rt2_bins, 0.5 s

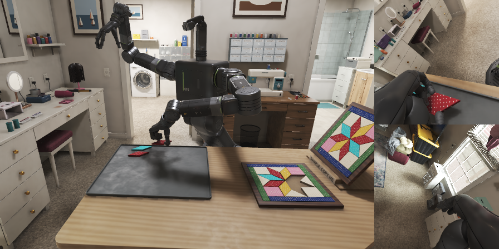R 344 -395 474, 0 0 -100, 100 0 0, 96, tips 15 -12 123, 21 106 124, 4 106 125, -13 107 122, -28 104 102. L 400 91 42, 0 0 -100, 4 100 0, 21, tips 16 -22 107, 17 -71 107, 6 -43 66, -10 -40 59, -22 -41 53. Base. Camera 1059 851 514, -69 -63 -35, -67 74 1

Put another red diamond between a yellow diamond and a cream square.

0 128 129 128 128 128 128 0 128 128 128 128 128 128 128 128 128 128 128 128 128 128 128 109 216 138 128 131 187 239 128 128 128 128 128 128 128 128 128 128 128 128 128 128 128 128 128 128
